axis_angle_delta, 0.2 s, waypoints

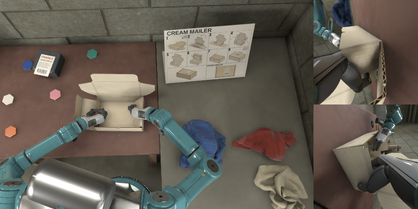R 522 -116 48, 58 4 -81, -7 100 1, 33, tips 15 24 124, 21 73 125, 4 72 125. L 509 89 34, 82 6 -57, -8 100 0, 0, tips 17 -37 107, 19 -51 108, 7 -46 62. Base. Camera 96 -231 1384, 32 3 -95, 7 -100 0

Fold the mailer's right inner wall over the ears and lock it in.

right position: 0.1 -0.2 -0.7; rotation: 0.02 -1.00 0.01 5.0; gripper: 1.4; thumb: 0.1 0.9 -0.2; index: 0.0 -0.5 -0.1; middle: 0.0 -0.3 -0.1
left position: 0.0 0.1 -0.5; rotation: -0.11 0.99 0.08 0.8; gripper: 0.0; thumb: 0.6 -1.8 -1.1; index: 0.4 1.6 -1.3; middle: 0.0 0.1 0.2
base: 0.0 0.0 0.0
